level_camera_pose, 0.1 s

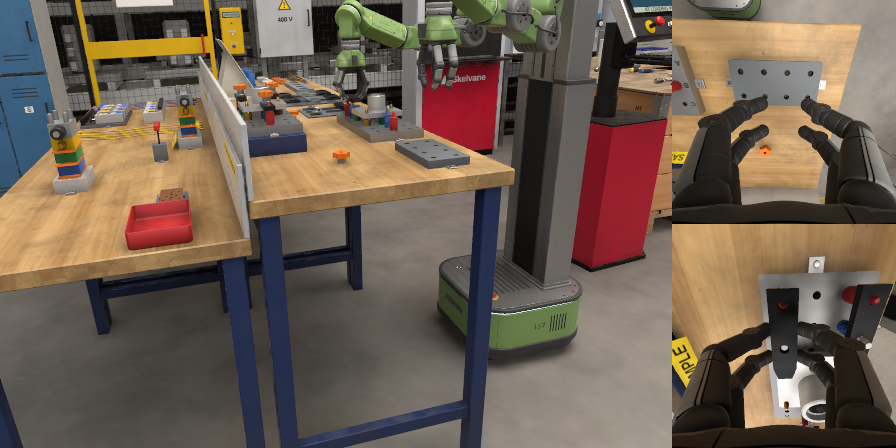R 42 250 1784, -1 100 0, 96 1 27, 23, tips 18 -19 145, 18 20 145, -18 20 145, -18 -19 145. L 236 157 1302, 0 100 0, 27 0 -96, 36, tips 19 26 147, 18 -26 147, -18 -26 147, -18 26 147. Base. Camera 1225, -1 37 93, 100 4 0
R510563696499600500596501527023t500500500i500500500m500500500r500500500 L559539575500600500527500404036t500500500i500500500m500500500r500500500 B500500500

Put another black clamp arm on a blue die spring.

R510563696499600500596501527008t500529485i500460476m500459476r500540475 L559539575499600500527500404036
